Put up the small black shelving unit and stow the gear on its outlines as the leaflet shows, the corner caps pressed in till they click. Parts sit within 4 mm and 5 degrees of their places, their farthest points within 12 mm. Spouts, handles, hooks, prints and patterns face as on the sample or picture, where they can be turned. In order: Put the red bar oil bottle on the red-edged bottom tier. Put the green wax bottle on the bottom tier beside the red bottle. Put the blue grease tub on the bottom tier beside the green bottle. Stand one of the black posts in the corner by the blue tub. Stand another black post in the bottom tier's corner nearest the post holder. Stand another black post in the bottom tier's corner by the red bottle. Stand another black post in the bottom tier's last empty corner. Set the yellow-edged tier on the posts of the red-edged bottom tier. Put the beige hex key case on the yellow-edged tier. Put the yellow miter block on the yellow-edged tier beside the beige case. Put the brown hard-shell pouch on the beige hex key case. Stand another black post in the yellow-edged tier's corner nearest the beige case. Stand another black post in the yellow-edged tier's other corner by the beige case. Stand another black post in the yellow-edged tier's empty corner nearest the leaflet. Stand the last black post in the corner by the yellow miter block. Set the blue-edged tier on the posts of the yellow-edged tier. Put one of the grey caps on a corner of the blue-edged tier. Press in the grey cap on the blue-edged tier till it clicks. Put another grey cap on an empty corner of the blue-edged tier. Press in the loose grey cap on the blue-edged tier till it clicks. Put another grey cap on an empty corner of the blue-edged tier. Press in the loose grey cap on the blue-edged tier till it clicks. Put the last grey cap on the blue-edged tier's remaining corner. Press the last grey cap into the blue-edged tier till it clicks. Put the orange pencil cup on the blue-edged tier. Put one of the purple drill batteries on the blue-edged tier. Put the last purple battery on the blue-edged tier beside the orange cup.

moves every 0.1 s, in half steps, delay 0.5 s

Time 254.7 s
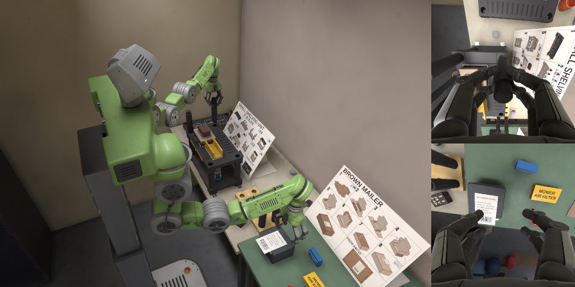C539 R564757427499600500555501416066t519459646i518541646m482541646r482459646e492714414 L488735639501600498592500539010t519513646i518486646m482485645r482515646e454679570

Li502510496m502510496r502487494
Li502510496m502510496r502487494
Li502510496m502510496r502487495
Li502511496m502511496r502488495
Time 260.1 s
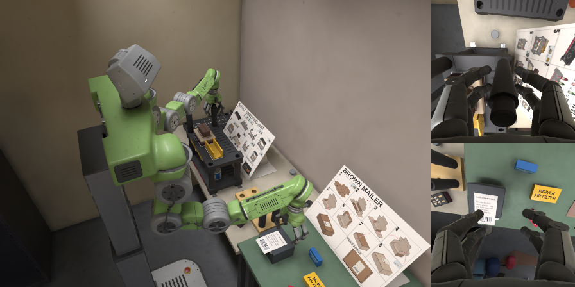C539 R565757426499600500555501416066t519459646i518541646m482541646r482459646e491714414 L488752638500600501592499540040t518528646i518472646m482472646r482528647e453690568

hold
hold
hold
L498514494
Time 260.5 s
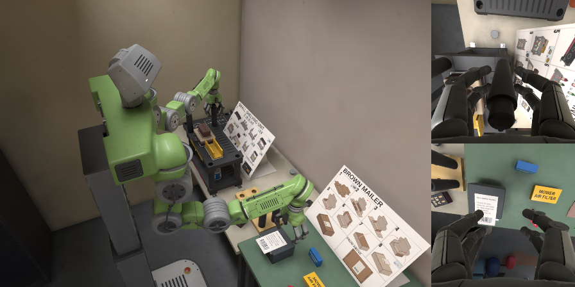C539 R565757427499600500555501416066t519459646i518541646m482541646r482459646e491714414 L488752638500600500592500540040t518528646i518472646m482472646r482528647e453690568

L498532491
L499536493498500501500
L500526500
L498514501
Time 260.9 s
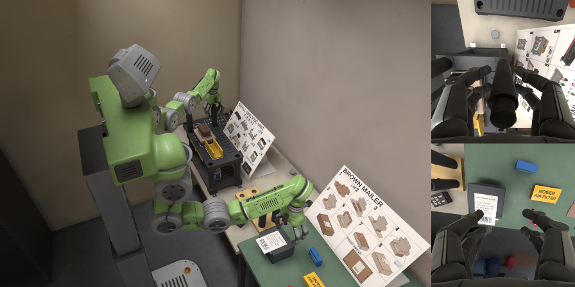C539 R565757427499600500555501416066t519459646i518541646m482541646r482459646e491714414 L488752638500600500592500540040t518528646i518472646m482472646r482528647e453690568

L496512495
L496508495
L499500498
L499482498
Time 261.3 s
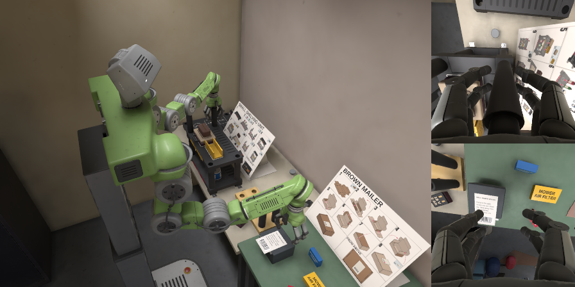C539 R565757427499600500555501416066t519459646i518541646m482541646r482459646e491714414 L488757638500600500592500540040t518528646i518472646m482472646r482528647e453692568

L499466498
L497464497
L496474495
hold
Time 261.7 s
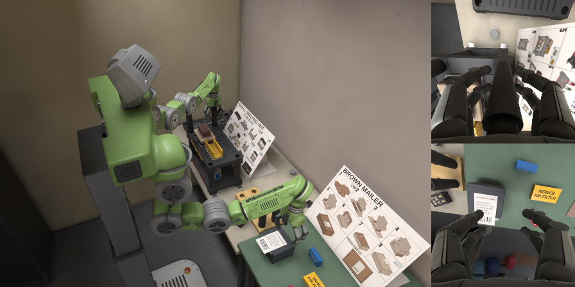C539 R565757426499600500555501416066t519459646i518541646m482541646r482459646e492714414 L488758638500600500592500540040t518528646i518472646m482472646r482528647e454691569

hold
hold
hold
hold
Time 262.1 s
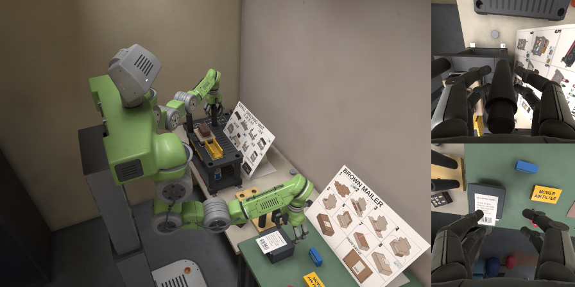C539 R565757427499600500555501416066t519459646i518541646m482541646r482459646e492714414 L488753638500600500592500540040t518528646i518472646m482472646r482528647e454690569

hold
L499498496
hold
hold
hold
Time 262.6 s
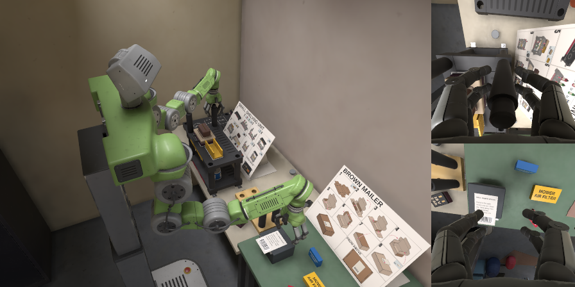C539 R565757427499600500555501416066t519459646i518541646m482541646r482459646e491714414 L488752638500600500592500540040t518528646i518472646m482472646r482528647e454689569

L499476496
L499450496
L499420493
L500404487
L507398471
L516412448t500498500i500502500m500502500r500498500
L529448422i500504499m500504499r500495499
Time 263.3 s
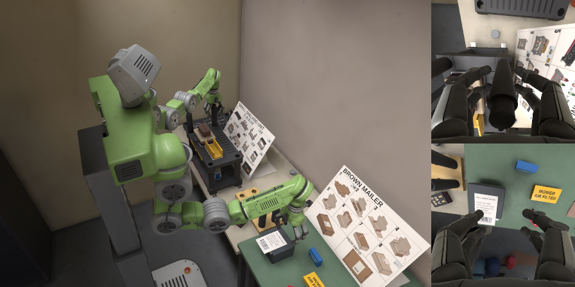C539 R565757427499600500555501416066t519459646i518541646m482541646r482459646e491714414 L488751638500600500592500540040t518528646i518472646m482472646r482528647e454689569

L538488401t500499500i500501500m500502500r500498500
L540516392t500498500i500503500m500503500r500496500
L539528393t500500501i500500501m500499501r500501501
L538532396498500501500r500501500
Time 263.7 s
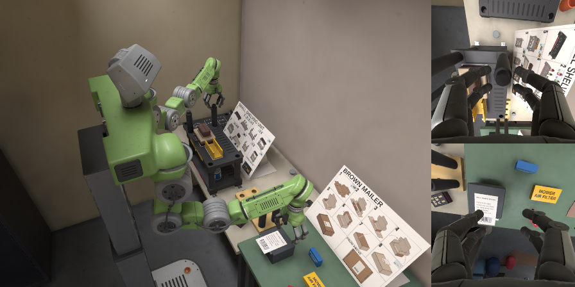C539 R565757427499600500555501416066t519459646i518541646m482541646r482459646e491714414 L489733636500600500592500540040t518528646i518472646m482472646r482528647e454681568

L538534396t500501500
L540534394
L538534396
Re503502500 L538532396e499522439
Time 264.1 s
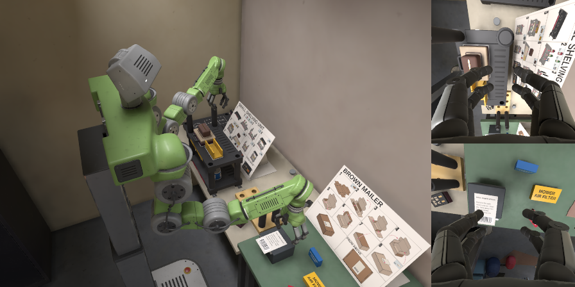C539 R565757427499600500555501416066t519459646i518541646m482541646r482459646e492714414 L496728619500600501592499540036t518526646i518474646m482475646r482525646e455685555

L538532396e500520443
L538532396e499524446
L537534397
L538532398
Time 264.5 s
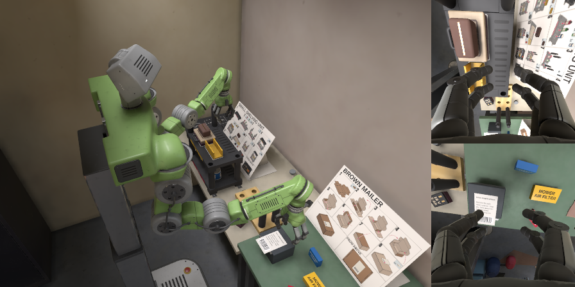C539 R565757427499600500555501416066t519459646i518541646m482541646r482459646e492714414 L504735598500600501592500540036t518526647i518474647m482474647r482526646e455695541

L538532398
L538532398
L538532398
L538532398
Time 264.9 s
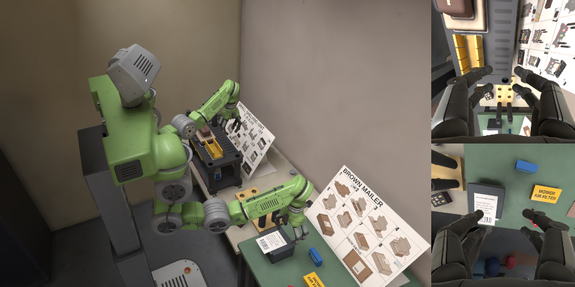C539 R565757426499600500555501416066t519459646i518541646m482541646r482459646e492715414 L512742576500600501592500540036t518526647i518474647m482474647r482526646e455700528

L537530400
L537530400
L537532400
L538532398
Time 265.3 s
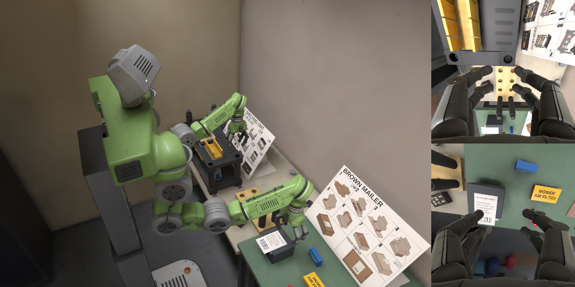C539 R565757426499600500555501416066t519459646i518541646m482541646r482459646e492715414 L520748556500600501592500540036t518526647i518474647m482474647r482526646e455707519

L538530398
L537530400
L537530400
L537532400
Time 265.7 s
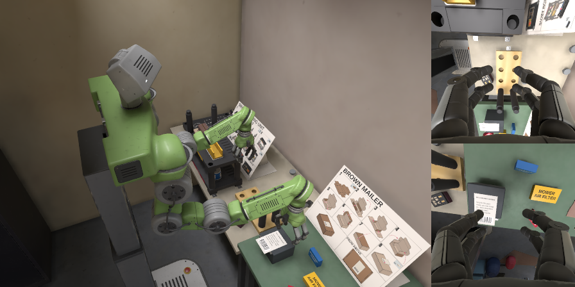C539 R565757426499600500555501416066t519459646i518541646m482541646r482459646e492715414 L527755535499600501592500540036t518526647i518474647m482474647r482526646e457712511

L537530400
L535530404
L534528409
L527524426
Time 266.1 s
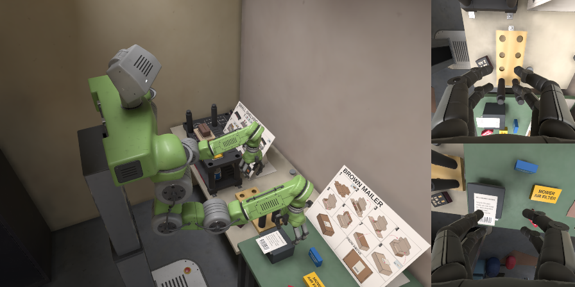C539 R565757426499600500555501416066t519459646i518541646m482541646r482459646e492715414 L535762514499600500592501540036t518526647i518474647m482474647r482526646e461716504

L519520448
L508518475
L501516492
hold
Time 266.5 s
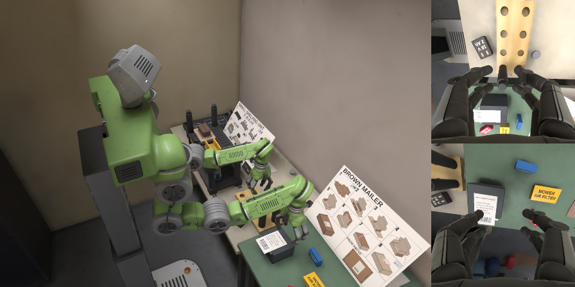C539 R565757426499600500555501416066t519459646i518541646m482541646r482459646e492715414 L543768493499600501592501540036t518526647i518474647m482474647r482526646e468718497

L497502503
hold
hold
hold
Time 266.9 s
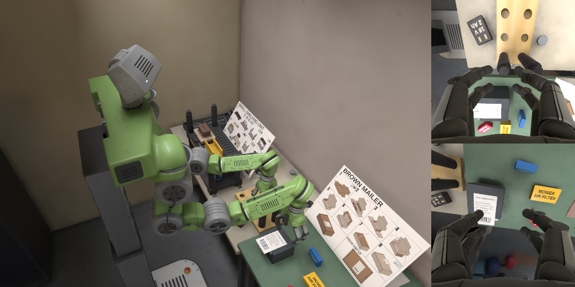C539 R565757426499600500555501416066t519459646i518541646m482541646r482459646e492715414 L548773481499600501592501540036t518526647i518474647m482474647r482526646e472718492

hold
L497498503
L497498505
hold
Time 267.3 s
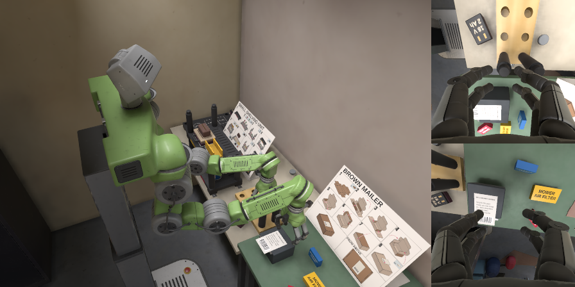C539 R565757426499600500555501416066t519459646i518541646m482541646r482459646e492715414 L548775481499600500592500540036t518526647i518474647m482474647r482526646e472719492

hold
hold
L497514503
L498530504
L497542505
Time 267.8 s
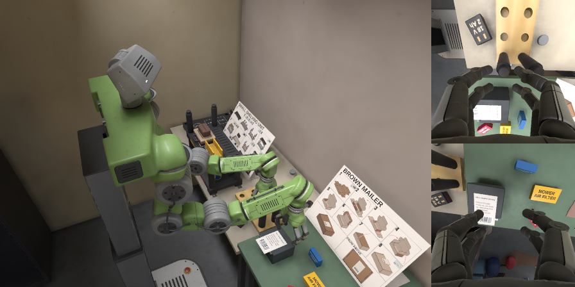C539 R565757426499600500555501416066t519459646i518541646m482541646r482459646e492715414 L548775482500600500592500540036t518526647i518474647m482474647r482526646e472719492

L497544503
L496546501
L497544500t500497500i500503500m500503500r500498500
L497542500499502498500t500495500i500505500m500505500r500495500
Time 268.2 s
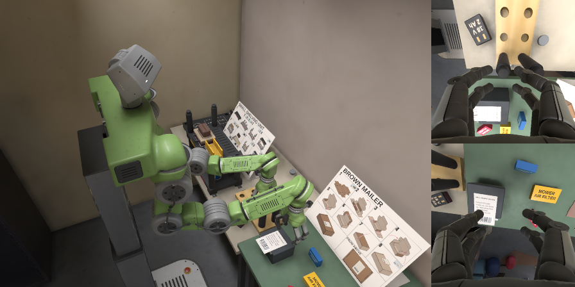C539 R565757426499600500555501416066t519459646i518541646m482541646r482459646e492715414 L548777482499600500592500540036t518526647i518474647m482474647r482526646e471720492

L497534500t500495500i500505500m500505500
L496520501t500495500i500505500m500506500r500496500
Lt500495500i500505500m500506500r500496500
L497500503t500495500i500505500m500506500r500496500
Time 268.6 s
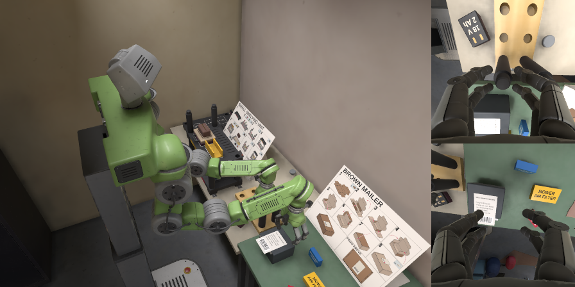C539 R565757426499600500555501416066t519459646i518541646m482541646r482459646e492715414 L548786482499600500592501540036t518526647i518474647m482474647r482526646e471722492

Lt500495500i500505500m500506500r500496500
Lt500501500i500505500m500501500r500495500
Lt500501500i500506500r500501500
Lt500497499i500503499m500505498r500498499
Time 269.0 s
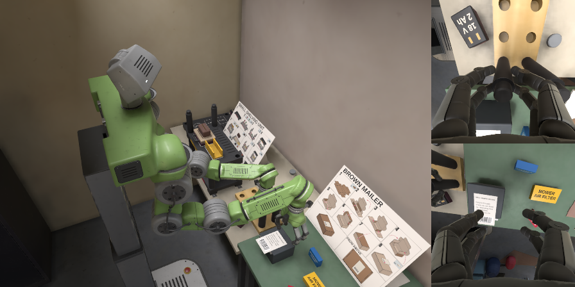C539 R565757426499600500555501416066t519459646i518541646m482541646r482459646e492715414 L548792482500600500592500539024t518520647i518480647m482480647r482521646e471724492

L497496500t500492497i500506497m500510496r500493497
L497484500t500489496i500509495m500514495r500487495
L498470501t500491497i500511495
L498462501
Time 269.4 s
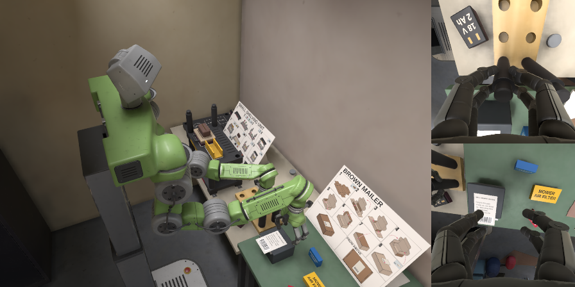C539 R565757426499600500555501416066t519459646i518541646m482541646r482459646e492715414 L548792482500600500592500539016t519517647i518485647m482483647r482518647e471724492

L498464501
L497476500m500513495r500488496
Li500510496
hold
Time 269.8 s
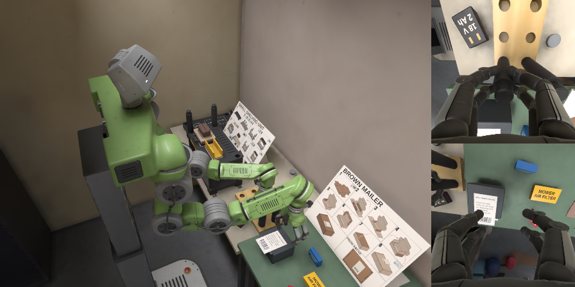C539 R565757426499600500555501416066t519459646i518541646m482541646r482459646e492715414 L548791482500600500592500539010t519514646i518487646m482485646r482517646e471724492

L498498501t499493497i500511496m500514495r500487496
L495496504
L490484519
L484472537
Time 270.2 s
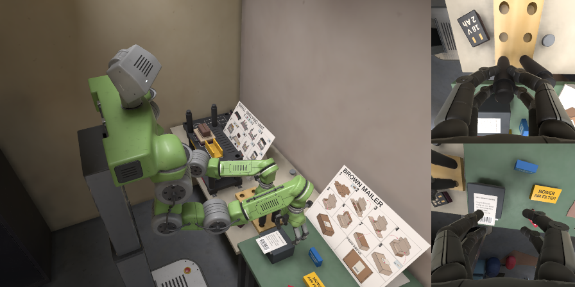C539 R565757426499600500555501416066t519459646i518541646m482541646r482459646e492715414 L548785482500600500592500539009t519513646i518488646m482486646r482517646e471723492

L477456560
L470444580
L467436589
L466434591
L466434591
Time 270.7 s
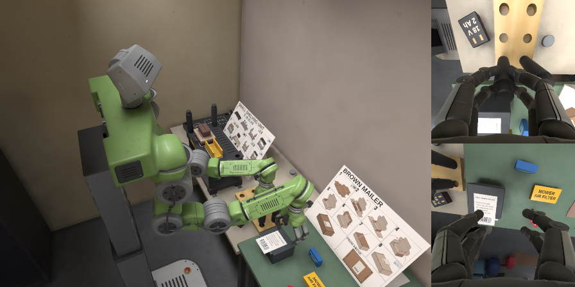C539 R565757426499600500555501416066t519459646i518541646m482541646r482459646e492715414 L547784483500600500592500539009t519513646i518488646m482486646r482517646e470723493

L464434592
L464434592500498500500
L464434592
L466434593
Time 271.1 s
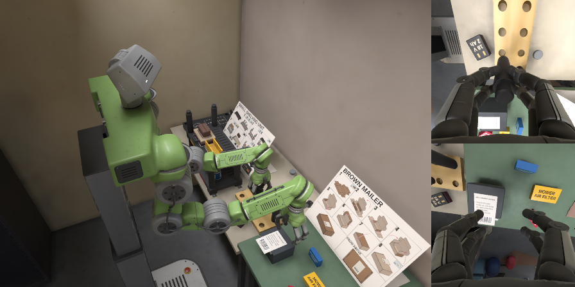C539 R565757426499600500555501416066t519459646i518541646m482541646r482459646e492715414 L542773498501600499592500539009t519513646i518488646m482486646r482517646e465722499

L467434592
L466434591
L466434591
L464434592
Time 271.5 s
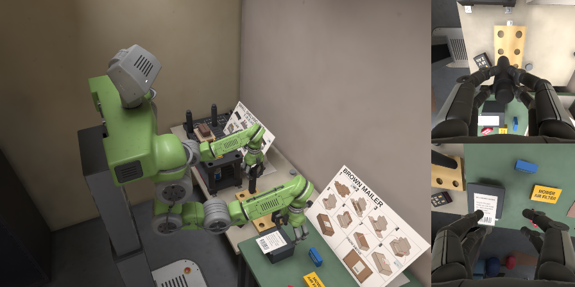C539 R565757426499600500555501416066t519459646i518541646m482541646r482459646e492715414 L536760516501600499592499540009t519513646i518488646m482486646r482517646e461717505

L464434592
L465442589500500500500
L466456585
L476492562e497480528
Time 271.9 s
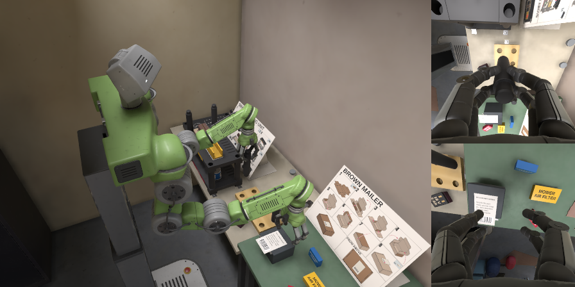C539 R565757426499600500555501416066t519459646i518541646m482541646r482459646e492715414 L530747535501600499592499540009t519513646i518488646m482486646r482517646e459708512

L486524533e496504511
L493534511e496518501
L497520503e499516498
Re503498500 L499508498e503512500
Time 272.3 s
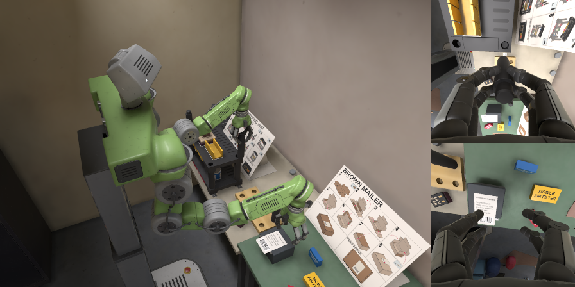C539 R565757426499600500555501416066t519459646i518541646m482541646r482459646e492715414 L523734554501600499592500540009t519513646i518488646m482486646r482517646e458697520

L497504497
L497502497
hold
hold
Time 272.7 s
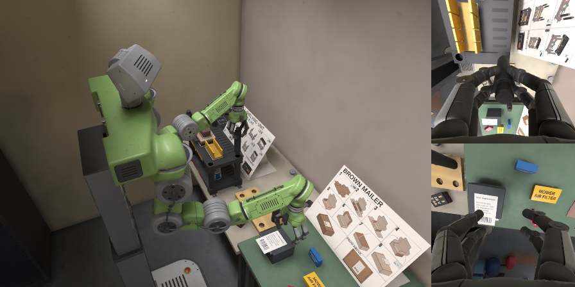C539 R565757427499600500555501416066t519459646i518541646m482541646r482459646e492715414 L520736563501600498592500540009t519513646i518488646m482486646r482517646e457696523

hold
hold
hold
L497498497
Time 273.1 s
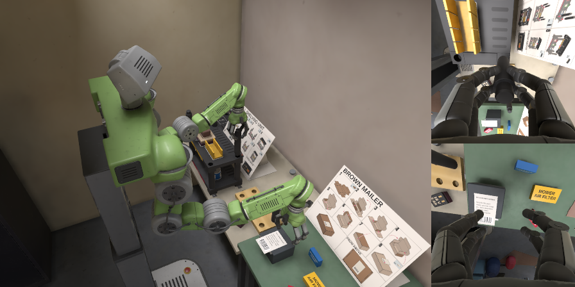C539 R565757426499600500555501416066t519459646i518541646m482541646r482459646e492715414 L520738563501600499592500540009t519513646i518488646m482486646r482517646e457698523

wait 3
L499504498499500498500
L499510498
L497514500499500498500
L497516500
L497518500
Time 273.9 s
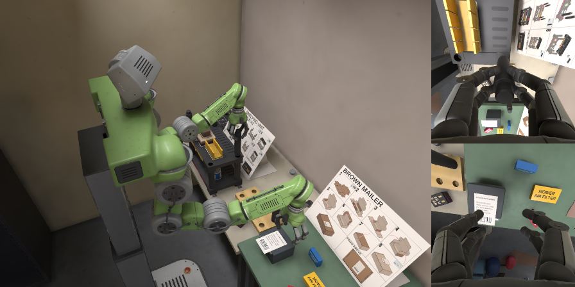C539 R565757426499600500555501416066t519459646i518541646m482541646r482459646e492715414 L520738562501600499592500540009t519513646i518488646m482486646r482517646e457698523

L499516498
L499516498
hold
L497514500
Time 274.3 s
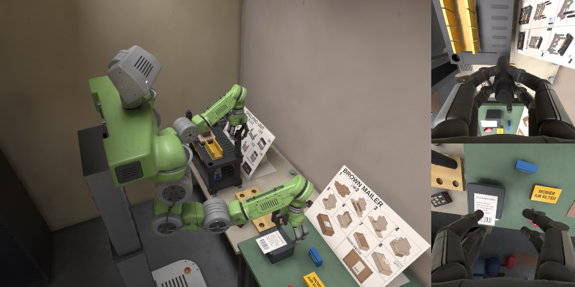C539 R565757426499600500555501416066t519459646i518541646m482541646r482459646e492715414 L520740562502600498592499540009t519513646i518488646m482486646r482517646e457700523

hold
Lm500513495
L496506498t499499499i500503498m500507497r500493497
L496502498t499508501i500492501m500495500r500503500
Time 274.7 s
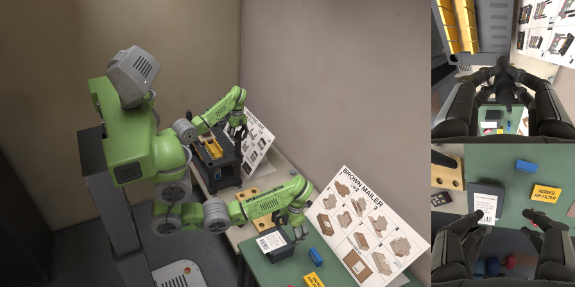C539 R565757426499600500555501416066t519459646i518541646m482541646r482459646e492715414 L520741562502600498592498540008t519513645i518489645m482486646r482517646e457701523

Lt499514501i500484501m500487500r500510500
Lt499514502i500483502m500485501r500511501
Lt499509501i500489501
L496502498t500503500i500496500m500495500r500504500
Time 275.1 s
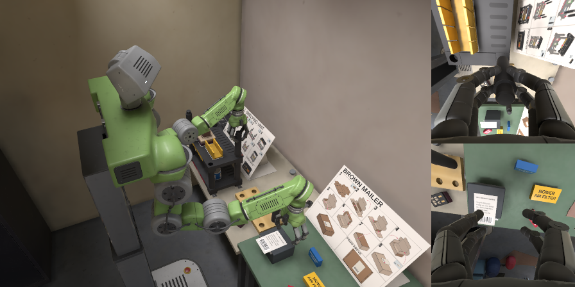C539 R565757426499600500555501416066t519459646i518541646m482541646r482459646e492715414 L520742562502600498592498540008t520513645i518489645m482486646r482517646e457701523

L499518498m500499500r500501500
L500536497501500502500
L503548497504500502500
L502552499504500502500
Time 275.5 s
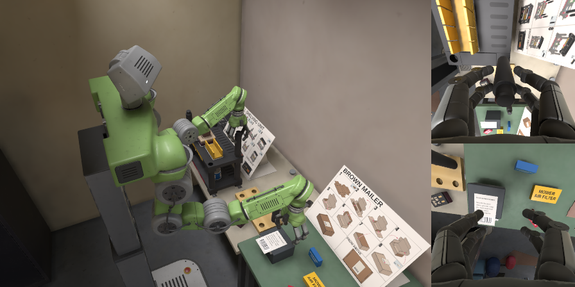C539 R565757427499600500555501416066t519459646i518541646m482541646r482459646e492715414 L520742562502600498592499540037t519527647i518474647m482474646r482526647e457701523

L502544499
L499534498
L496526498
L490534498
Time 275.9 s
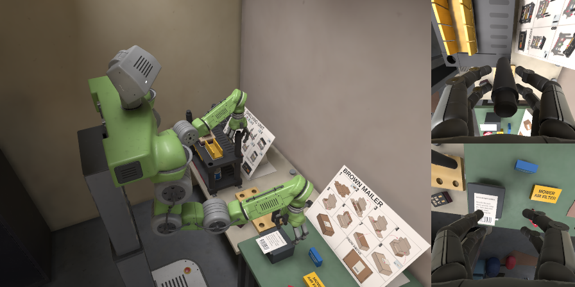C539 R565757426499600500555501416066t519459646i518541646m482541646r482459646e492715414 L520747562501600498592500540040t519528647i518472646m482472647r482528647e457704523

L490550498
L489562496
L489558496498500504500
L492540499
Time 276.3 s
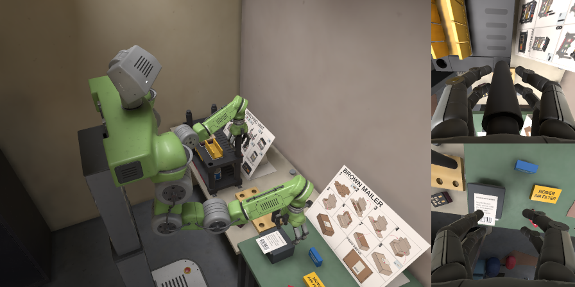C539 R565757426499600500555501416066t519459646i518541646m482541646r482459646e492715414 L521754562501600500592499540040t519528647i518472646m482472647r482528647e457709522

L496522501
L500502503
L501482504
L500466503
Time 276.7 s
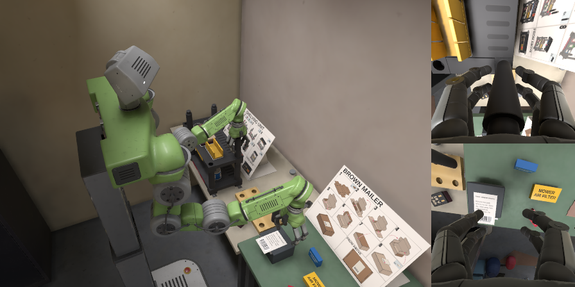C539 R564757426499600501555501416066t519459646i518541646m482541646r482459646e492715414 L520758562502600501592497540040t519528647i518472646m482472647r482528647e456712522

L497464500
L495474497
hold
hold
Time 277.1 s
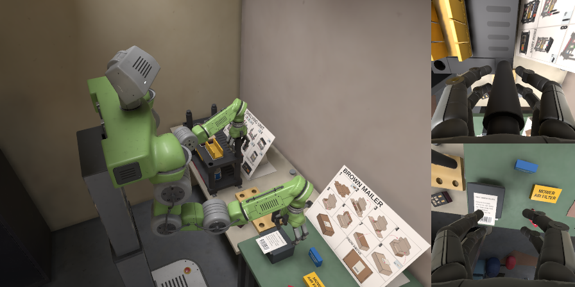C539 R565757426499600500555501416066t519459646i518541646m482541646r482459646e492715414 L520758562501600501592499540040t519528647i518472646m482472647r482528647e456711522

hold
hold
hold
L497510497
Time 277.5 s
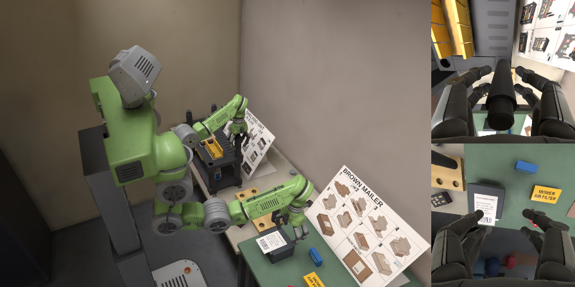C539 R565757427499600500555501416066t519459646i518541646m482541646r482459646e492715414 L521752562500600500592500540040t519528647i518472646m482472647r482528647e457708522

L496520495
L495526494
L497526497
L498520501
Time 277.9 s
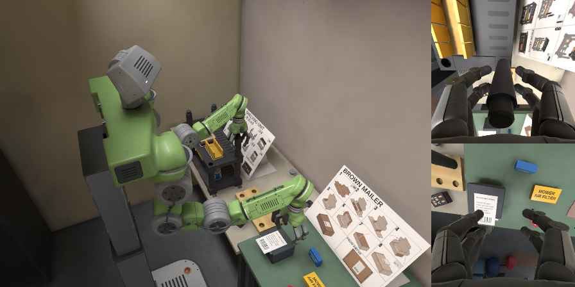C539 R565757427499600500555501416066t519459646i518541646m482541646r482459646e492715414 L521752562500600500592500540040t519528647i518472646m482472647r482528647e457708522

L501514507
L498510507
L497510503
L496506501
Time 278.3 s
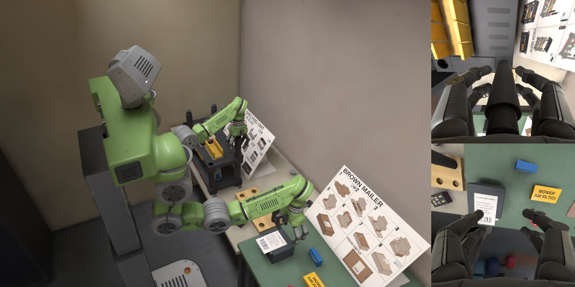C539 R565757426499600500555501416066t519459646i518541646m482541646r482459646e492715414 L520755562500600500592500540040t519528647i518472646m482472647r482528647e456710522

L498500501
L498482501
L497466500
L497466500
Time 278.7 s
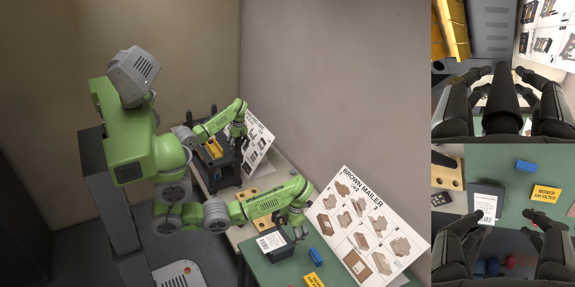C539 R565757426499600500555501416066t519459646i518541646m482541646r482459646e492715414 L521758563501600501592499540040t519528647i518472646m482472647r482528647e457711522

L496478498
hold
L497496500
hold
hold
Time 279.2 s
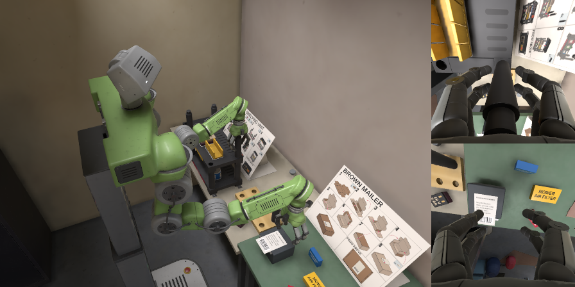C539 R565757427499600500555501416066t519459646i518541646m482541646r482459646e492715414 L521754563500600500592500540040t519528647i518472646m482472647r482528647e457709522

R498504520500494500500t500503500i500497500m500497500r500503500 L499478498
R498508541500488500500t500509500i500492500m500492500r500509500 L497454500
R498514569500480500500t500512500i500488500m500488500r500512500 L497422500
R499518589500476500500t500511500i500488500m500488500r500512500 L495406504
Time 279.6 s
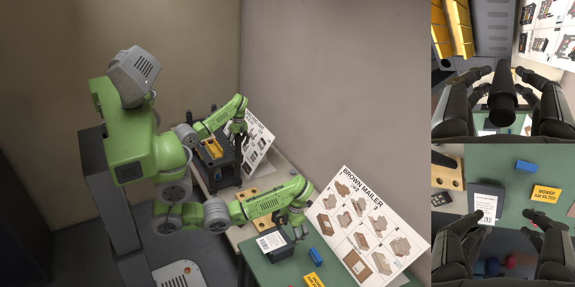C539 R565757426499600500555501416066t519459646i518541646m482541646r482459646e492715414 L521752563500600500592500540040t519528647i518472646m482472647r482528647e457708523

R497522603502472499500t500502500i500496500m500496500r500503500 L487396516500496500500
R497524606502470499500t500507499i500490498m500490498r500510498 L474404532498490501500
R497524606502470499500t500502500i500497500m500497500r500503500 L458424556498484501500
R499522605502470499500t500505499i500494499m500493499r500506499 L445450574498478501500
